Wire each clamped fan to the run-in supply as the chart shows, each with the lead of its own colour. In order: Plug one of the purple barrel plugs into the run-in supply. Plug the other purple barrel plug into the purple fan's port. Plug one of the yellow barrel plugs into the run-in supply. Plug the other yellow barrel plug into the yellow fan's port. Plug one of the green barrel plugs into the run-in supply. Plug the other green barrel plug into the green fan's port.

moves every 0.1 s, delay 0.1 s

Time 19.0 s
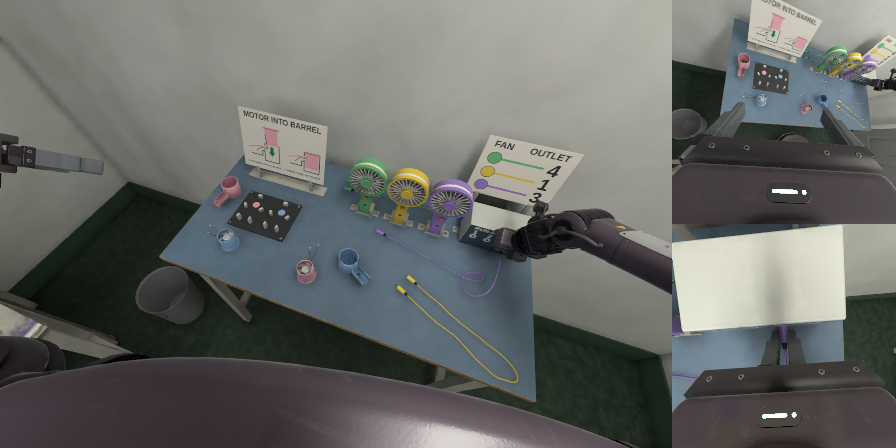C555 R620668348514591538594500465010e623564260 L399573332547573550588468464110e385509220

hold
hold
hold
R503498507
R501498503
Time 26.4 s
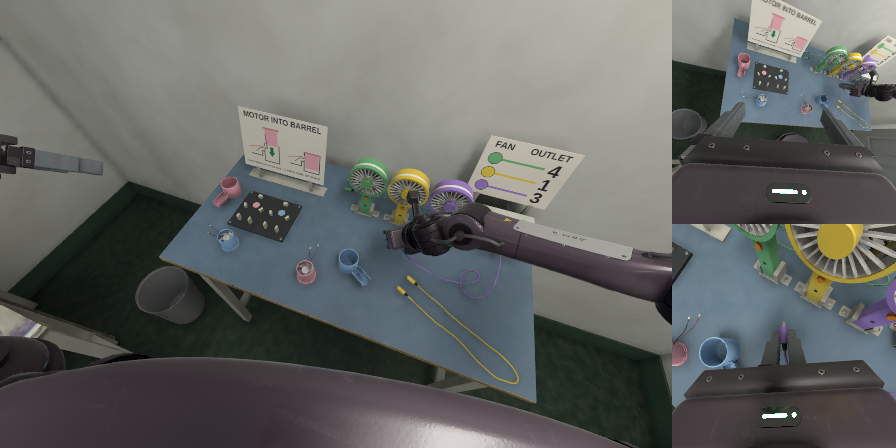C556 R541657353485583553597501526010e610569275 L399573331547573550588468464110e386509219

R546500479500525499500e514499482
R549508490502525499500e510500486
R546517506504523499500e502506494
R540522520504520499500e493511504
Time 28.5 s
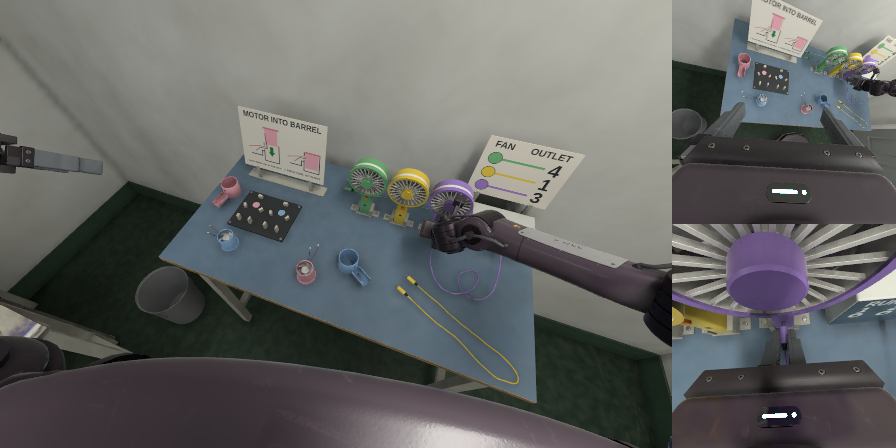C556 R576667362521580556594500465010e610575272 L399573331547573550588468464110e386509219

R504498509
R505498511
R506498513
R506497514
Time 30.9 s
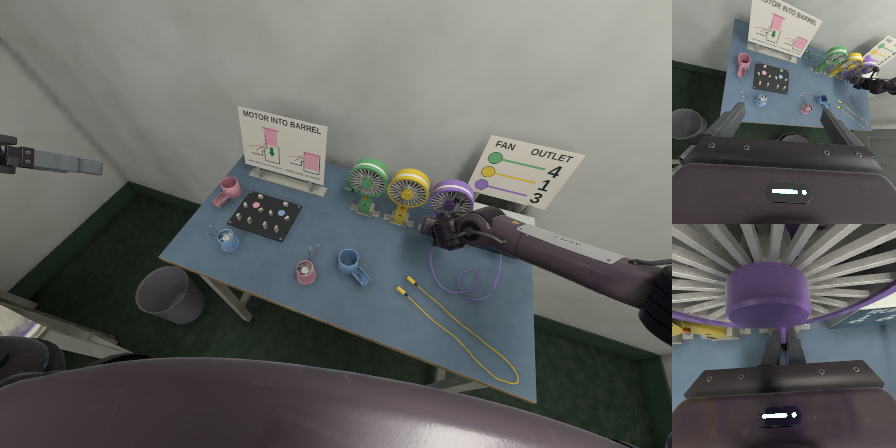C556 R577668364521580556593500464010e609574273 L399573331547573550588468464110e385508219

hold
hold
hold
hold
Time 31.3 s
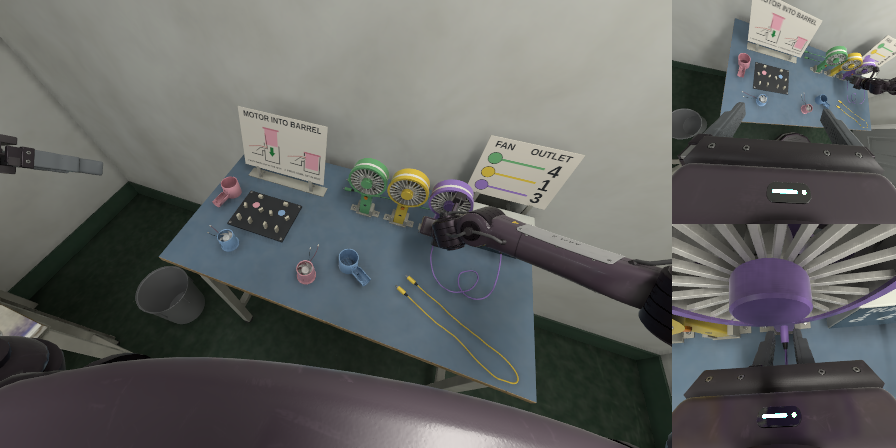C556 R577667364521580556594500465025e609575273 L399573331547573550588468464110e386509219

R500495495
R498488490
R495480483499496499500
R492475476497492499500
R489475471494485498500
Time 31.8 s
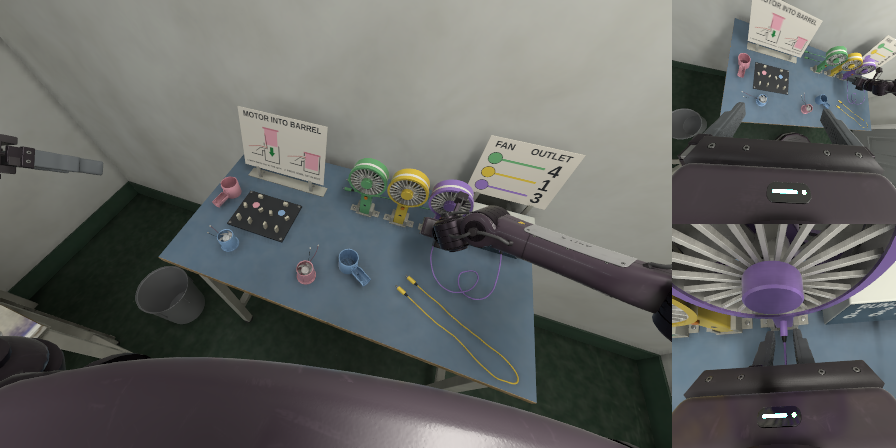C556 R575663359520580556594499467025e612573270 L399574331547573549588468464110e385509219

R487478469490477497500e515481490
R486483468489473497500e514481490
R486488468490471498508e512483489
R486493468491470499500
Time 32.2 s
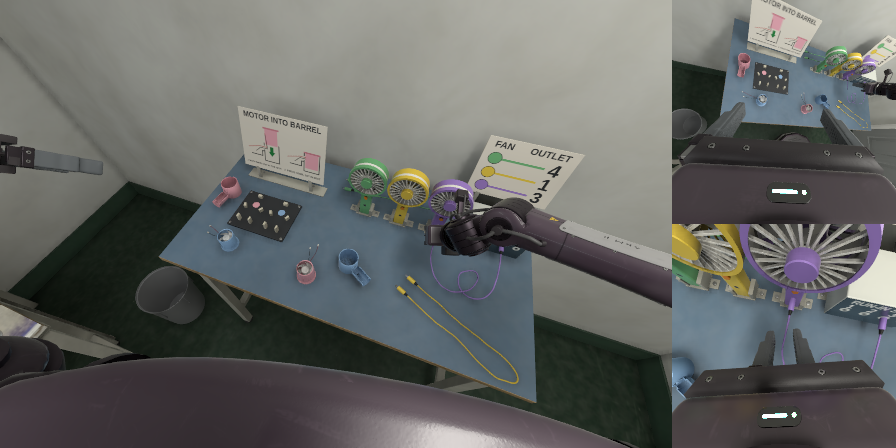C556 R570653347507586550600493497025e619565265 L399573331547573550588468464110e385509219

R486496468493470500500
R485503466494470501500
R484509467495470502500
R484519474496474503500
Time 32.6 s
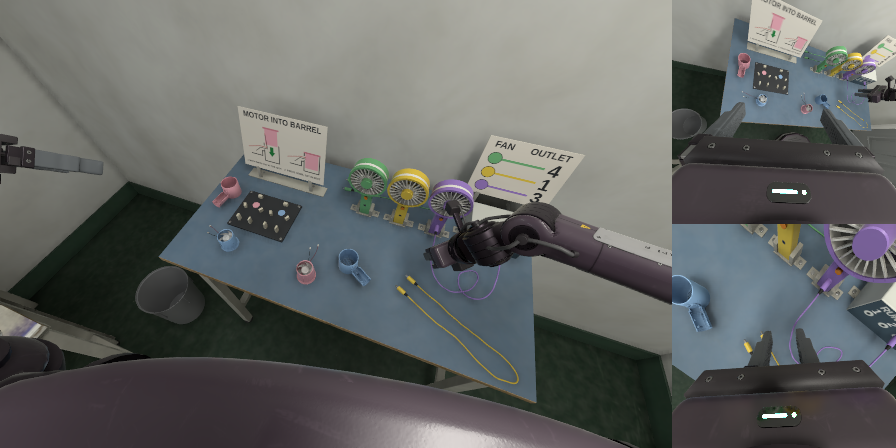C556 R564652335490591540593494537033e624561258 L399573331547573550588468464110e385509219

R487528483498479503500
R491526492499487502500
R496518498500495501500e495505507
R498510500
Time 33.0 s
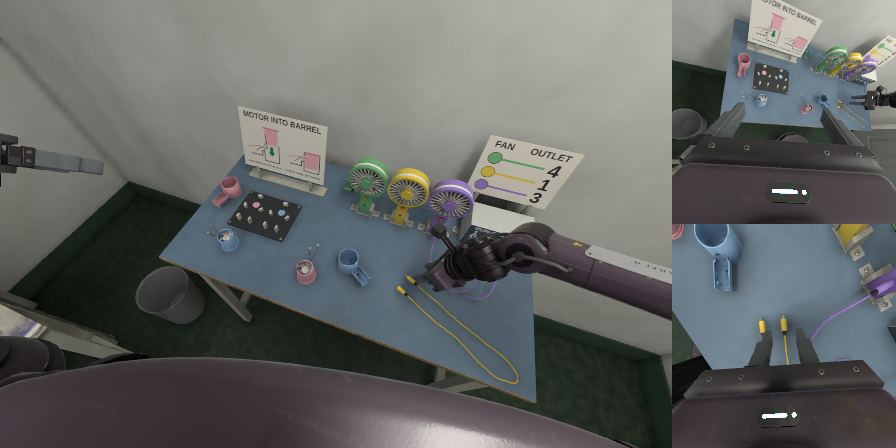C556 R557662325473592529573500569033e623564258 L399573332547573550588468464110e385509219

R500505499
R500502499
hold
hold
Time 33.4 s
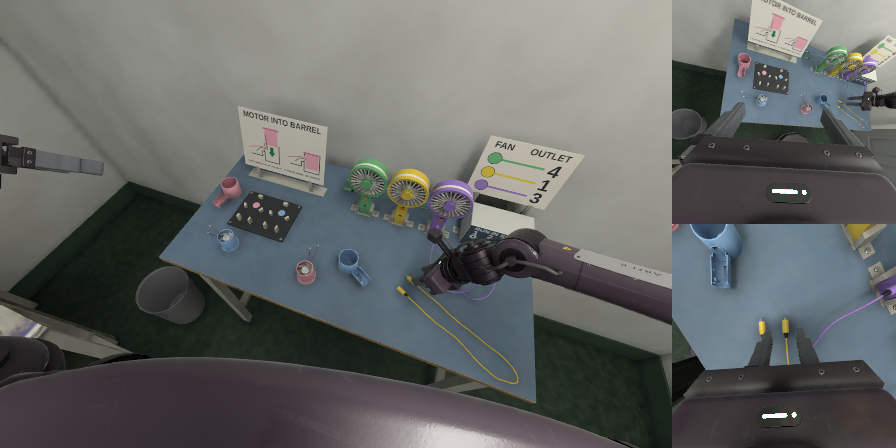C556 R557666325473592529572500569033e623565259 L399574331547573550588468464110e385509219

R501500499
hold
hold
R501500500
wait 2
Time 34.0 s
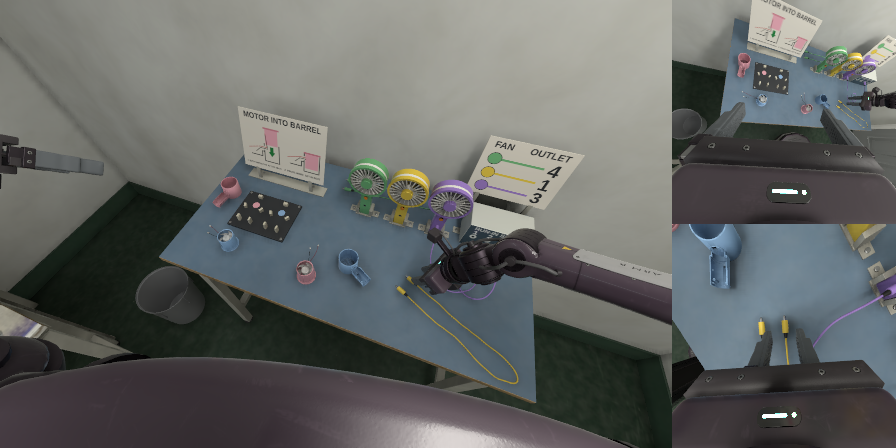C556 R557666325473592529572500569033e622565259 L399574331547573550588468464110e385509219

hold
R499503499
R499507500
R499513501
R498518502
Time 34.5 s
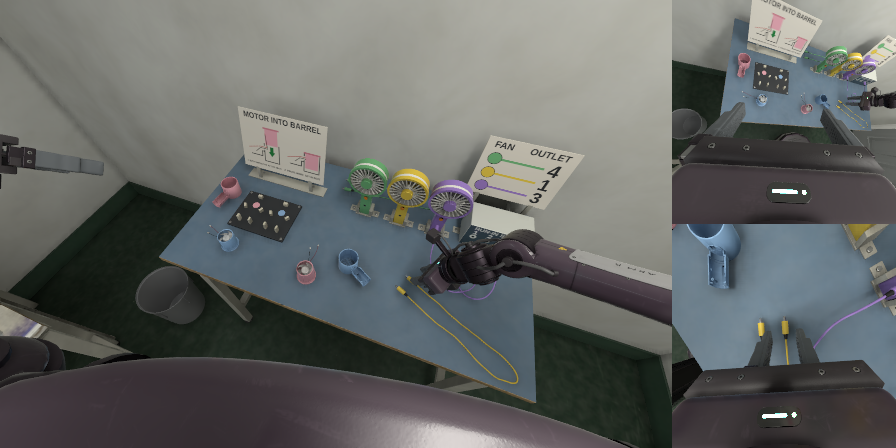C556 R556667326473592529572500569033e622566260 L399574331547573550588468464110e385509219

R497521502
R498521502500501500500
R499516501
R499509500
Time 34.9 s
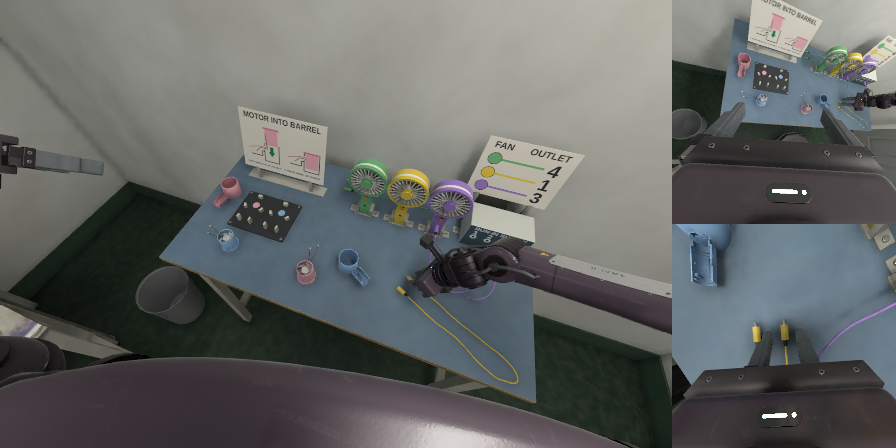C556 R555676327473592529573500569033e619570262 L399574331547573550588468464110e385509219

R500505500
hold
R500501499
R500500499
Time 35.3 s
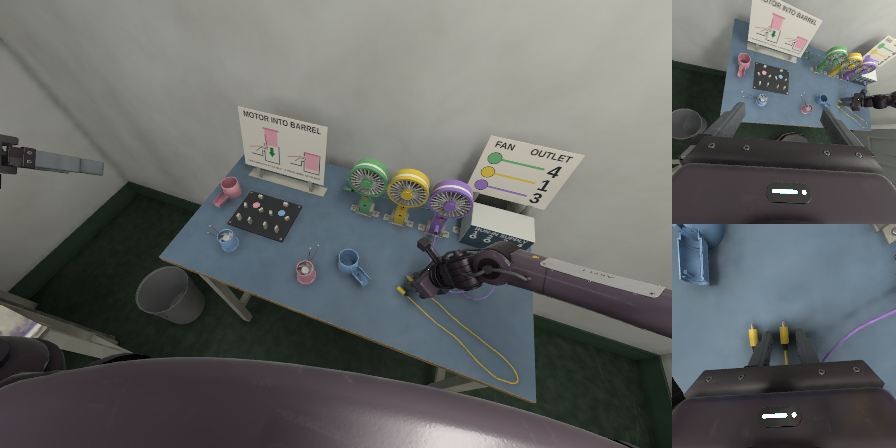C556 R555679328473592529573500569033e617572263 L399574331547573550588468464110e385509219

R500500499500500500467
hold
hold
hold
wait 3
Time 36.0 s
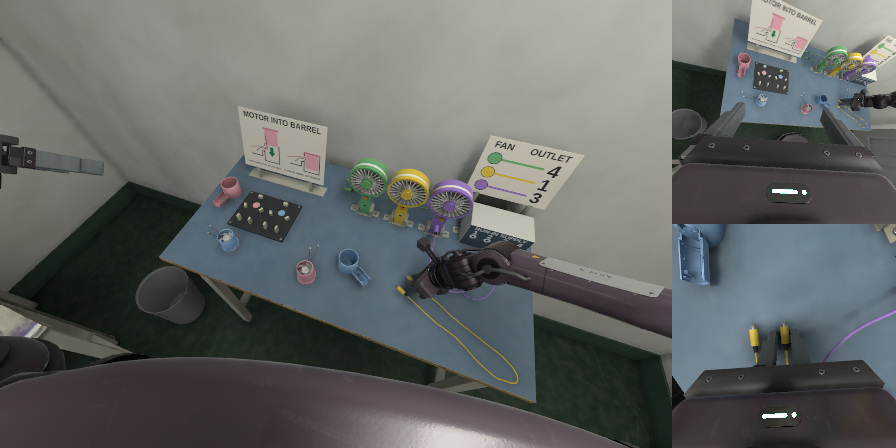C556 R555679328473592528573500569011e617572264 L399574332547573550588468464110e385509219

hold
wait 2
R501497499
R501493499
R501484500
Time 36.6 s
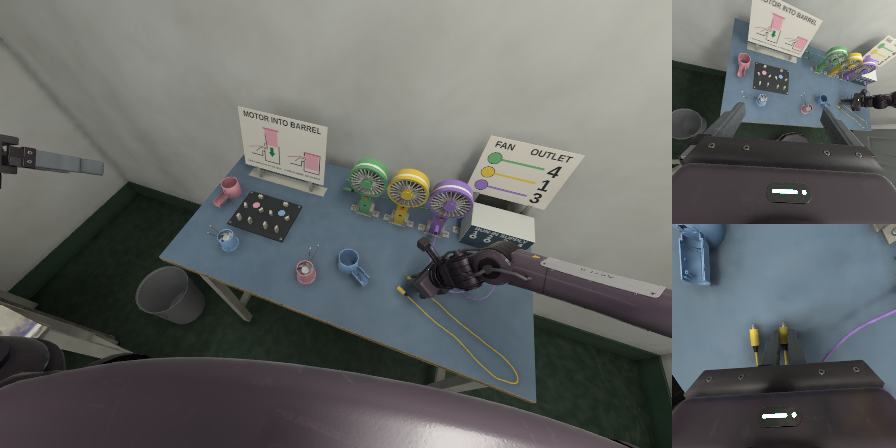C556 R555679327473592529573500569010e617572263 L399574332547573550588468464110e385509219

R504475500500501500500e507486498
R510464502500509499500e510482495
R518458504499519498500e511483491
R527462507499525497500e509486491
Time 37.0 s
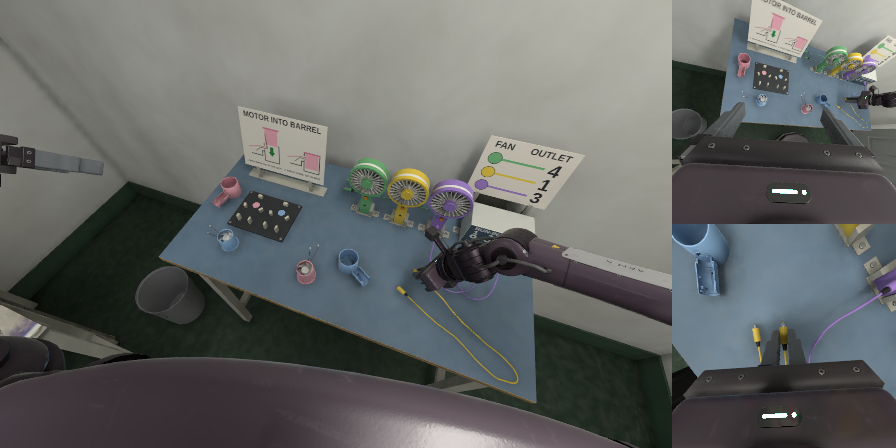C556 R558666328477592531579499561010e621566261 L399573331547573549588468464110e385508219

R535472509499527497500e507488493
R540484510500528498500e505492494
R542492511501529499500
R543499512501529500500
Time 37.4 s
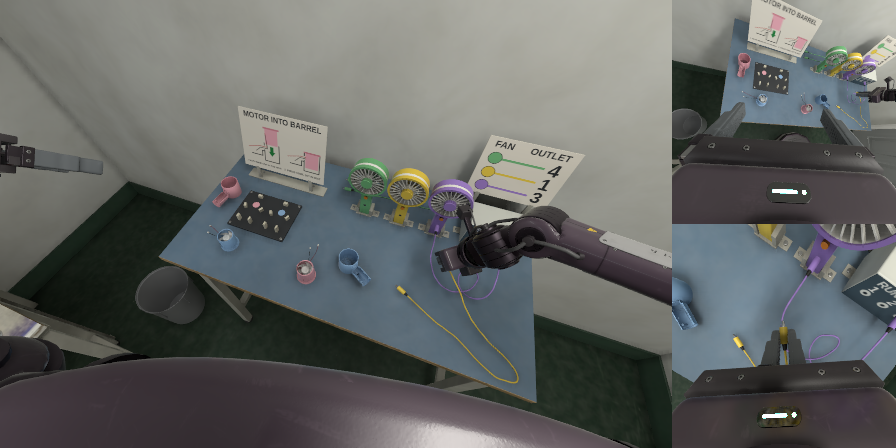C556 R573655333494593536597496524010e624561257 L399573332547573550588468464110e385509219

R543504513502529501500
R542511517502528501500
R538516521502525502500
R529521521502519502500
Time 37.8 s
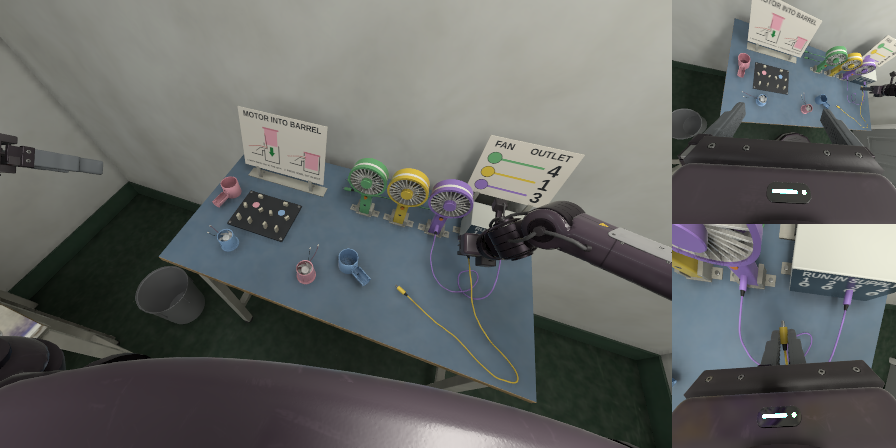C556 R591658340509592537598498481010e624562256 L399573332547573550588468464110e385509219

R521522520501513501500
R512517514501507501500
R505510509501502500500e493503510
R503505504
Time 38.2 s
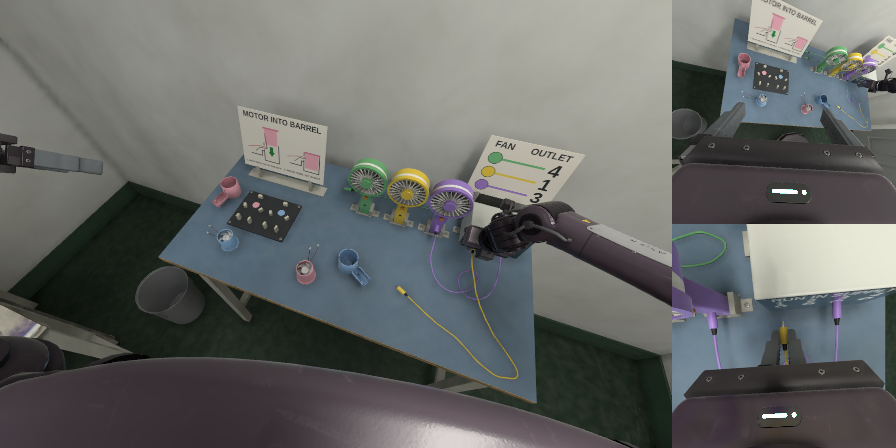C556 R599667348514592537593501464010e620567261 L399573331547573549588468464110e385508219

R501502502
hold
hold
R501500499
hold
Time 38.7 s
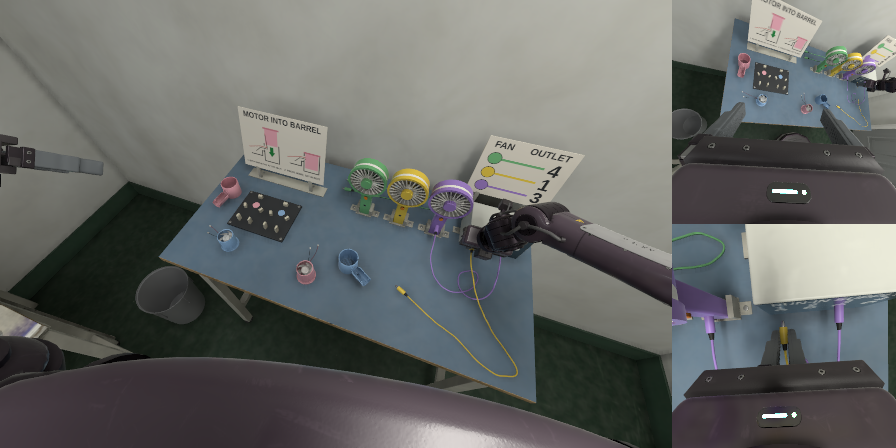C556 R600668349514592537594500465010e619568263 L399574331547573550588468464110e385509219

hold
R501499502
R502498505
R502498507
R502499507
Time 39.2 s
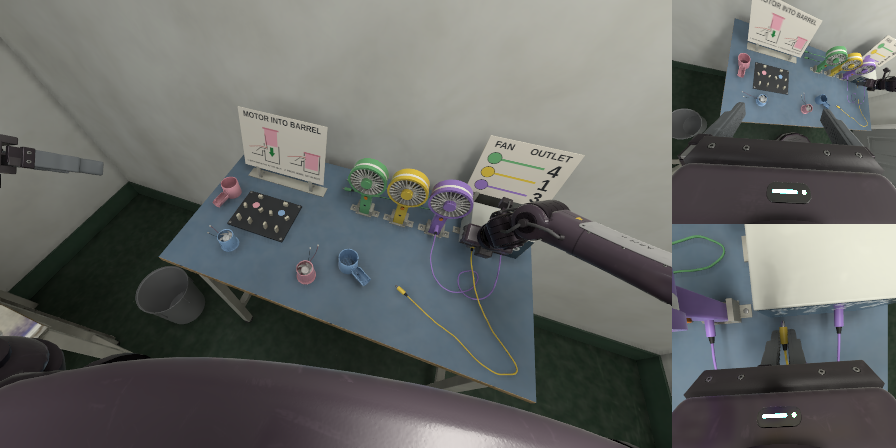C556 R600668351514592537594500465010e619568264 L399574331547573550588468464110e385509219

R503499506
R503498506
R503499506
R504498508
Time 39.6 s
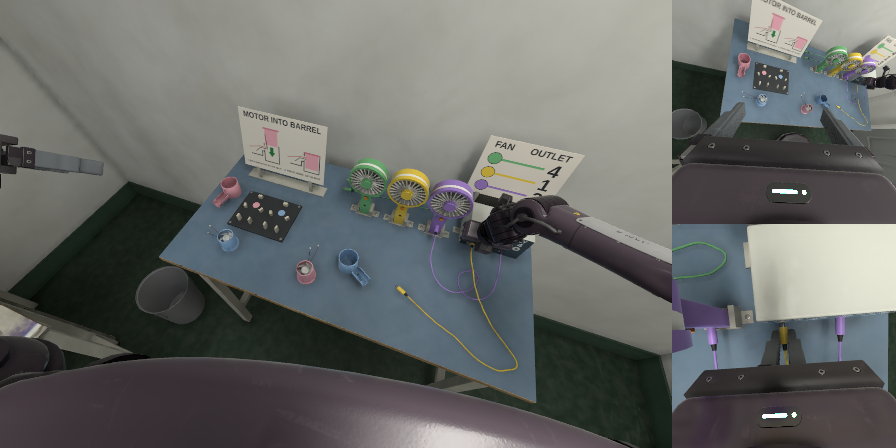C556 R601668353514592536594500465010e617568266 L399574331547573550588468464110e385509219

R505498510
R506498512
R506498513
R506498512
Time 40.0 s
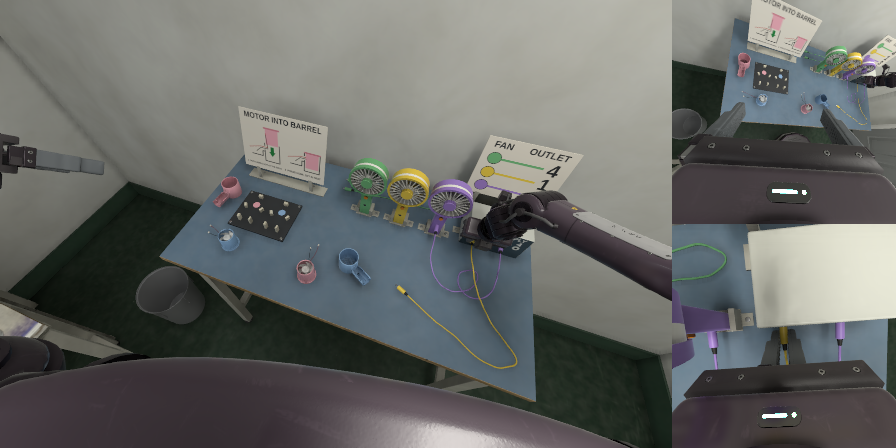C555 R602668356513593535594500465010e616569269 L399574332547573550588468464110e386509220

hold
hold
hold
hold
R504498507
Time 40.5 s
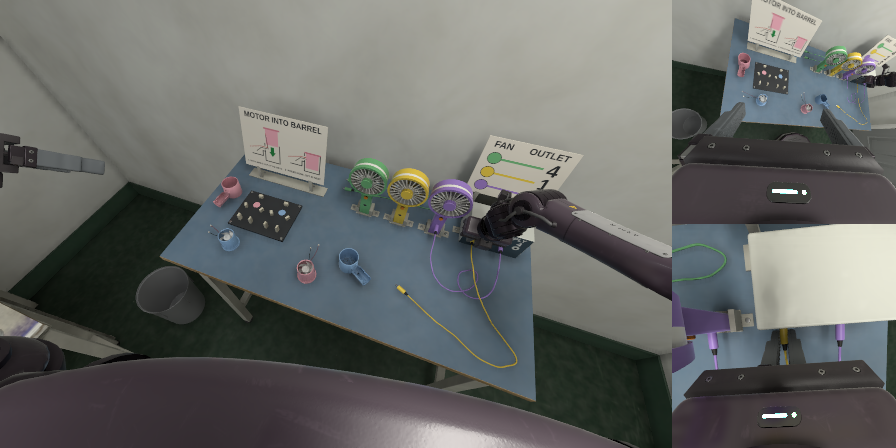C555 R602668356513593535594500465010e616569270 L399574332547573550588468464110e386509221

R502498503
R501499500
R500499498502500500500
R500499497
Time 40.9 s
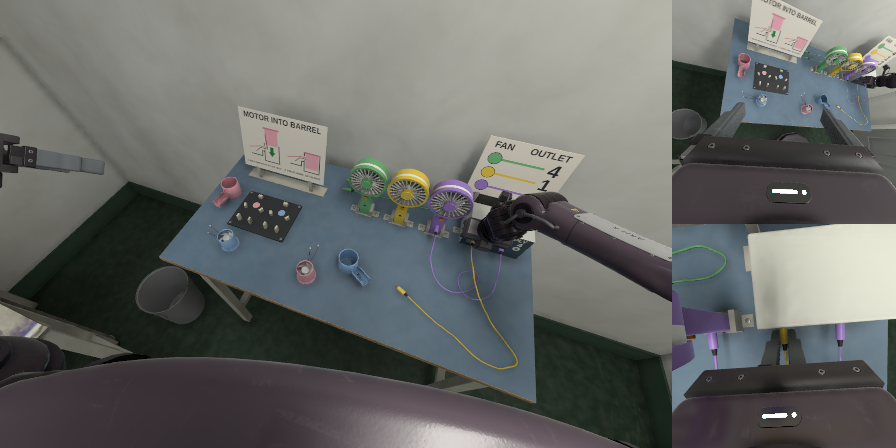C556 R602668355514592536594500465010e616569267 L399574332547573549588468464110e385509220

hold
hold
R500499498500500500515
hold
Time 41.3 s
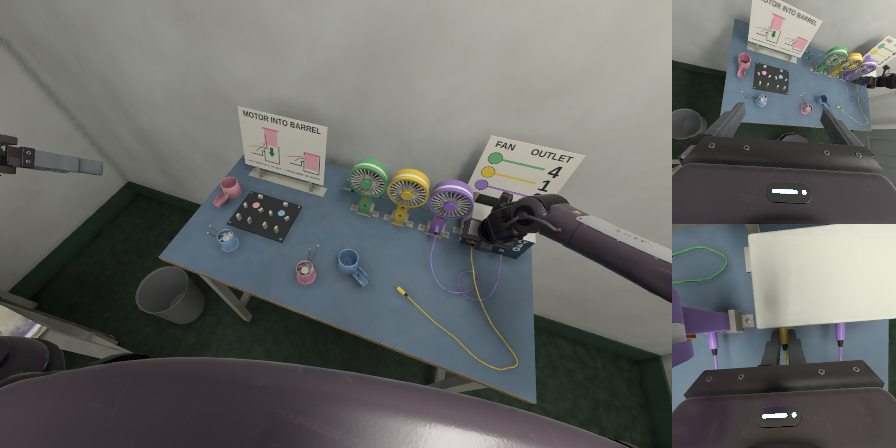C556 R601668354513592537594500465010e617568266 L399574331547573550588468464110e385509219

hold
hold
hold
hold
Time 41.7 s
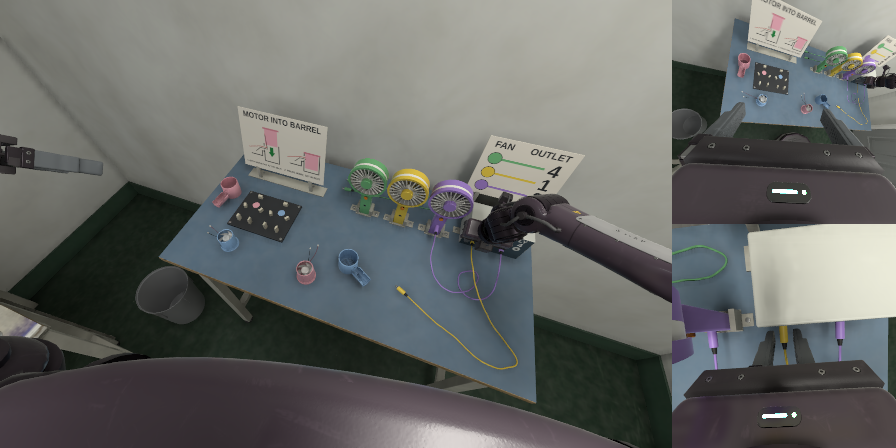C556 R601668354513592537594500465025e617568266 L399574331547573550588468464110e385509219

R499496497
R497489492
R492481485500498500500
R485473476500493499500e515484484
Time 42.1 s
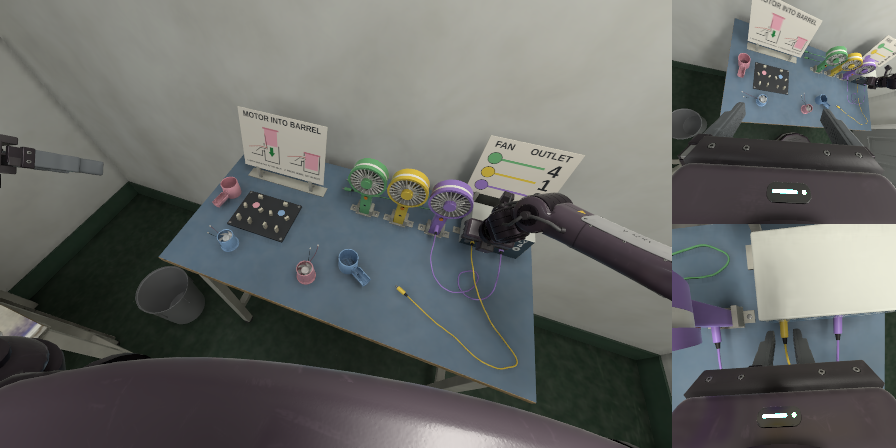C556 R600665352513592537594500465025e618568265 L399574331547573549588468464110e385509219

R476471469501486499500
R468476465501479500500
R463483465502474500500
R461489468503471501500
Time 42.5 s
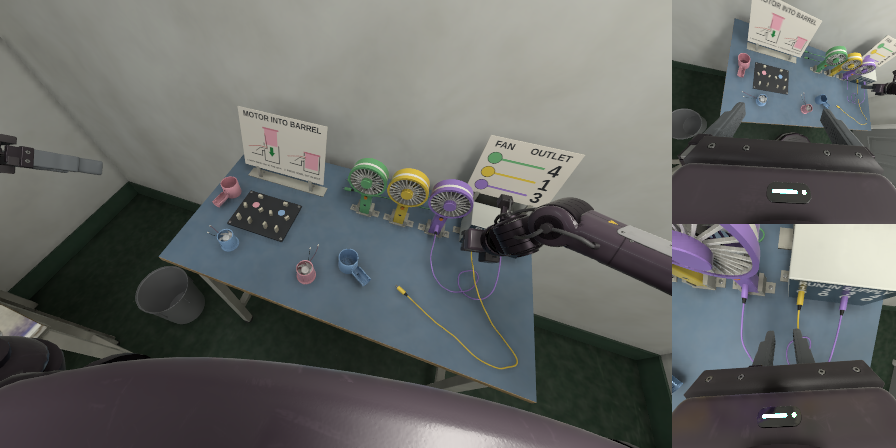C556 R589654339505591540599499490025e625561255 L399573331547573550588468464110e385509219

R460495470504470502508
R459499471506470503500
R458502471507470504500
R457506472508471504500e502500490
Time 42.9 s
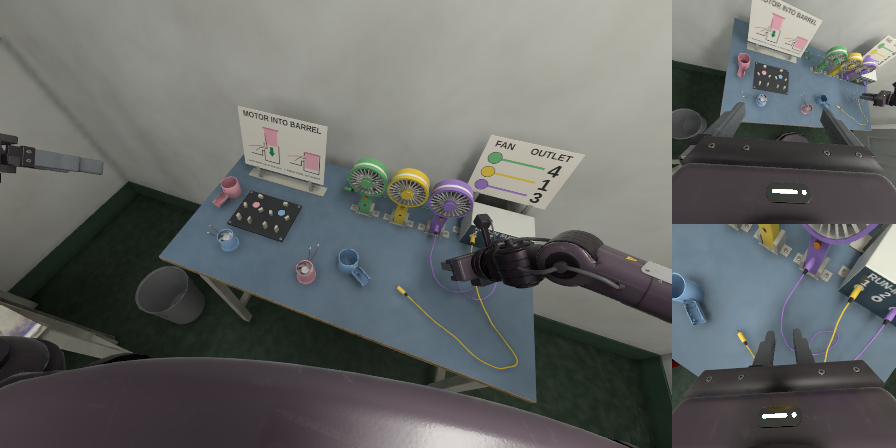C556 R570652326483588545594501534025e629559245 L399573332547573549588468464110e385509219

R458513476508473504500
R461522482508477505500
R469526488506484504500
R483521496
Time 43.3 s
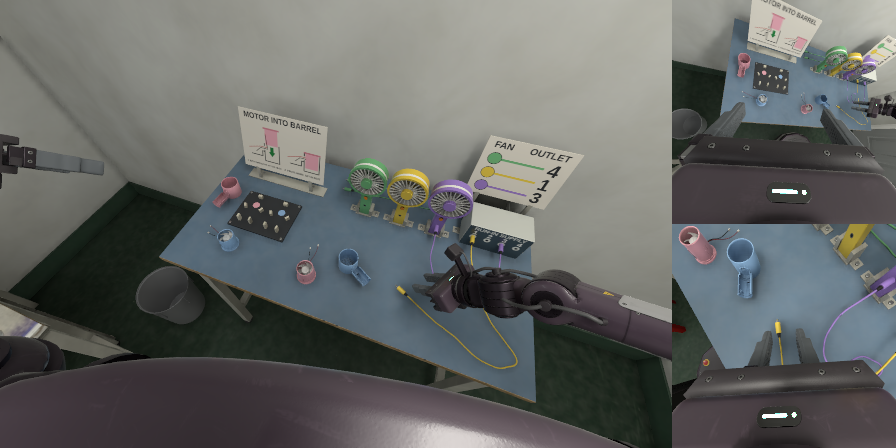C555 R553660317461581544575501566033e629562244 L399574332547573550588468464110e385509220

R493515500501498500500
R498509500
R500504500
hold
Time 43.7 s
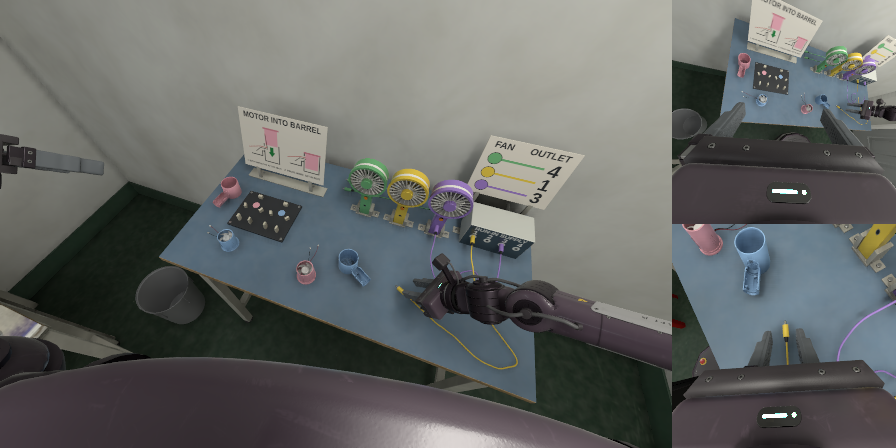C556 R549665317459580543572500569033e627566247 L399574332547573550588468464110e385509219

hold
hold
R500503500
R499507501
R498513503500501501500
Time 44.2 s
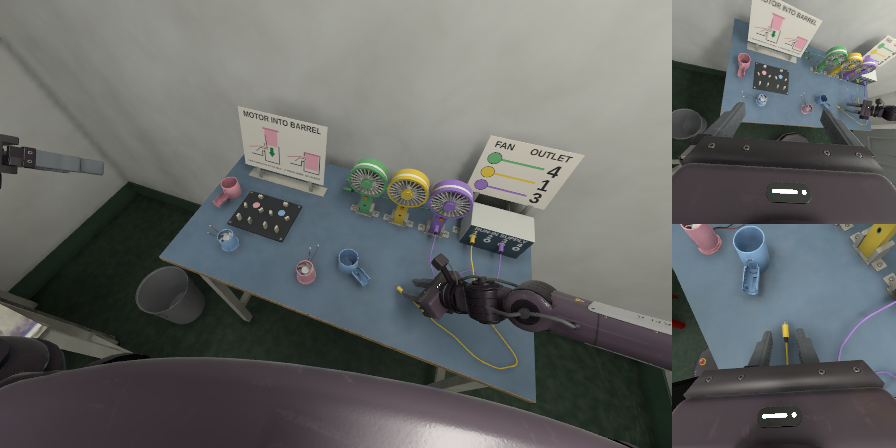C556 R549667317459580543572500569033e626567247 L399574332547573550588468464110e385509220

R497517504
R496520505
R496521504e491511513
R497516503
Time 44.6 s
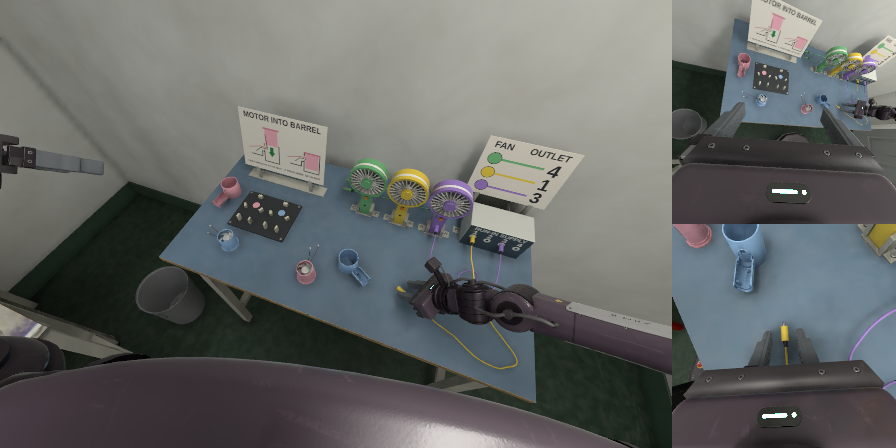C556 R548674319458580544573501569033e624572251 L399574332547573550588468464110e385509220

R499509502
R500504500
R499502499
R500501499
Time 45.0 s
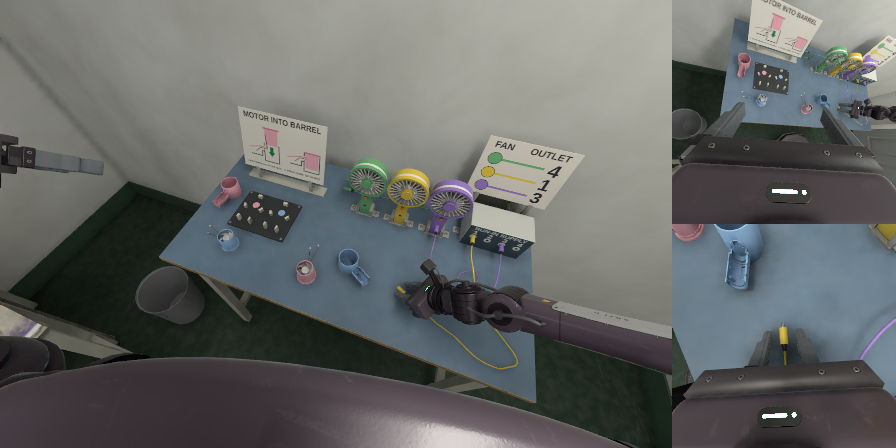C556 R547679320458580544573500569033e621574254 L399574332547573550588468464110e385509219

hold
R500501499500500500466
hold
hold
hold
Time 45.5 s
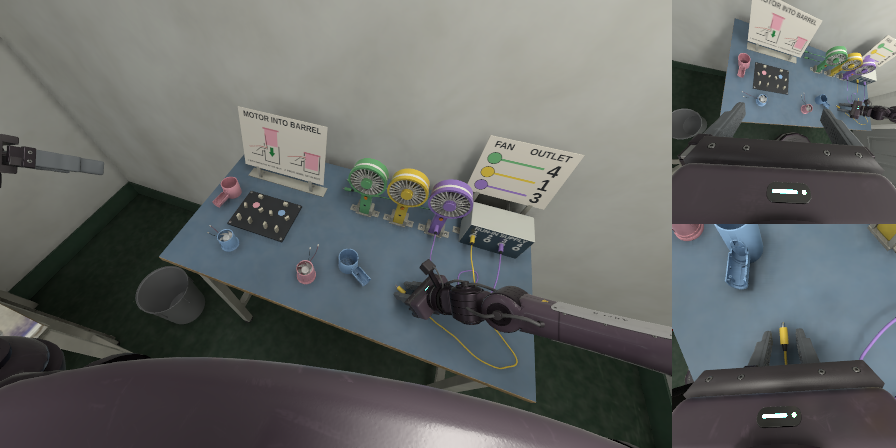C555 R547679321459580544573500569031e621574254 L399574332547573550588468464110e385509220

hold
hold
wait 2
R500498499
R500493499
